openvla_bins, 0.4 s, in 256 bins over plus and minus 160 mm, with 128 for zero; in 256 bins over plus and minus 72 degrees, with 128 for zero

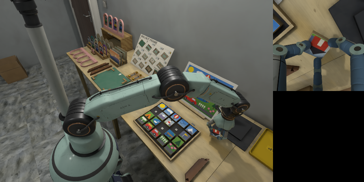R 455 233 803, 4 72 69, 88 30 -36, 43, tips 0 -26 145, 28 14 146, -28 13 146. Base. Camera 805, -4 -73 -69

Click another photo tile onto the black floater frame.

94 119 132 125 87 89 50 128 128 128 128 128 128 128 128 128 128 128 128
